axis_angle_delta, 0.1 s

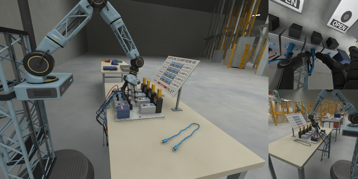R 570 35 948, -35 -20 -91, 35 -93 7, 13, tips 0 -19 175, 30 113 166, 0 17 177, -30 113 166. Base. Camera 417 -839 1309, 24 92 -32, 97 -23 5

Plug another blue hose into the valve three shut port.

position: 0.0 0.1 -0.2; rotation: -0.99 -0.11 0.10 0.7; gripper: 3.1; thumb: 0.0 -1.0 0.1; index: 0.0 1.1 -0.8; middle: 0.0 0.9 0.1; ring: 0.0 1.2 -0.8
base: 0.0 0.0 0.0
